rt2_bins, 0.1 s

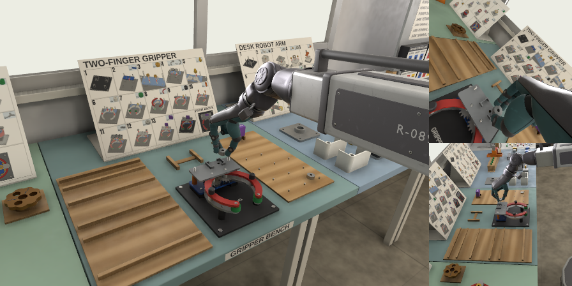R 684 14 105, 0 0 -100, 92 40 0, 14, tips 15 32 122, 24 61 123, 6 61 123, -8 28 65, -17 31 57. Base. Camera 83 401 510, 75 -45 -48, -49 -87 5

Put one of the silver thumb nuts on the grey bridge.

0 128 143 129 128 128 128 254 128 128 128 128 128 128 128 128 128 128 128 128 128 128 128 128 128 128
